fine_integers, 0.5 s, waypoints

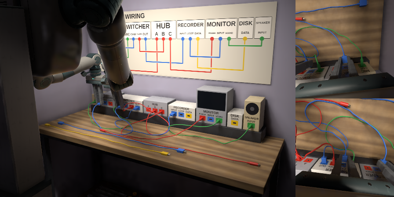R 700 119 90, 27 -5 -96, 13 99 -1, 20. L 720 274 92, 10 -1 -100, 8 100 0, 20. Base. Camera -598 -724 515, 86 44 -24, 45 -89 -3
70039,11907,9008,1791,28634,-438,1978,71967,27385,9157,1261,30400,-121,1980,0,0,0

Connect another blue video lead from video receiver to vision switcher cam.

70604,11785,8438,1571,28616,-265,14,72458,27287,8638,1520,30300,-62,27,17,-6,2
